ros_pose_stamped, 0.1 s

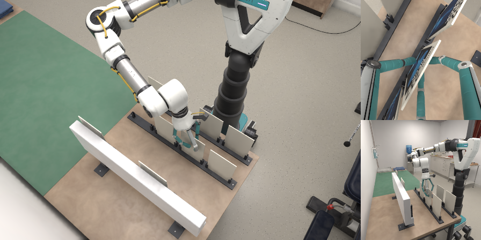R 429 14 126, 1 30 -95, 100 -8 -2, 23, tips 0 -18 199, 15 9 199, -15 9 199. Base. Camera 848 221 1103, -43 -28 -86, -53 85 0
pose: {position: {x: 0.4287, y: 0.0137, z: 0.1258}, orientation: {x: -0.726, y: -0.670, z: -0.108, w: 0.110}}
gripper: {position: 0.0230}
thumb: {thumb_x: 0.0000, thumb_y: -0.0182, thumb_z: 0.1993}
index: {index_x: 0.0154, index_y: 0.0093, index_z: 0.1993}
middle: {middle_x: -0.0152, middle_y: 0.0088, middle_z: 0.1993}
base: {forward: 0.0000, left: 0.0000, turn_left: 0.000}

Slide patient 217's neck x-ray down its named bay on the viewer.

pose: {position: {x: 0.4284, y: 0.0079, z: 0.1497}, orientation: {x: -0.713, y: -0.659, z: -0.172, w: 0.166}}
gripper: {position: 0.0229}
thumb: {thumb_x: 0.0000, thumb_y: -0.0183, thumb_z: 0.1993}
index: {index_x: 0.0155, index_y: 0.0093, index_z: 0.1992}
middle: {middle_x: -0.0145, middle_y: 0.0091, middle_z: 0.1993}
base: {forward: -0.0001, left: -0.0001, turn_left: 0.000}
